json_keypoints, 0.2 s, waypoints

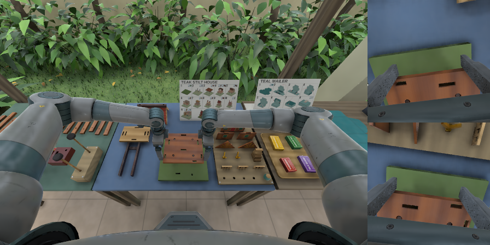R 518 -121 859, 1 -2 -100, -100 1 -1, 128. L 521 123 858, 0 1 -100, 100 -1 0, 128. Base. Head 0 50. Camera 133 0 1550, 64 0 -77, 0 -100 0
{"right": {"points": [516.6, -117.7, 978.6, 591.7, -121.2, 859.3, 443.8, -120.0, 857.9]}, "left": {"points": [521.2, 122.7, 977.7, 594.6, 122.9, 857.4, 446.6, 124.1, 858.1]}, "base": [0.0, 0.0, 0.000], "head": [0.000, 0.872]}

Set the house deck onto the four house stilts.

{"right": {"points": [517.4, -128.4, 996.5, 592.1, -130.5, 877.0, 444.1, -129.1, 876.1]}, "left": {"points": [520.0, 134.3, 995.6, 594.8, 133.0, 876.2, 446.8, 134.2, 875.1]}}
